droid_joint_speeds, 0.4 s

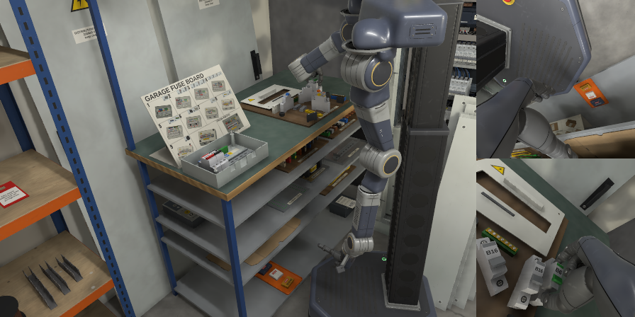R joints 38 56 78 80 -18 -88 -81, 258 -665 933, 0 0 -100, 85 -53 0, 31, tips 15 14 124, 15 78 126, 6 44 74, -10 40 66, -22 40 59. L joints 38 -10 2 17 70 -37 47, 171 92 513, 72 -58 -38, 49 5 87, 96, tips 15 12 123, 21 -106 124, 4 -106 125, -13 -107 122, -28 -104 102. Torso joints 661. Base. Camera 162 1231 1616, 23 -84 -50, -97 -21 -10

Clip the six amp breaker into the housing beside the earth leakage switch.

[0.00, 0.00, 0.00, 0.00, 0.00, 0.00, 0.00, 0.87, 0.000, 0.011, 0.000, 0.003, -0.013, -0.002, 0.000, 0.000, 0.000, 0.000, 0.000, 0.000, 0.000, 0.000, 0.000, 0.00, 0.00, 0.00, 0.00, 0.00, 0.00, 0.00, 0.00, 0.000, 0.000, 0.000, 0.000, 0.000, 0.000, 0.000, 0.000, 0.000, 0.000, 0.000, 0.000, 0.000, 0.000, 0.000, 0.000, 0.000, 0.000, 0.000]
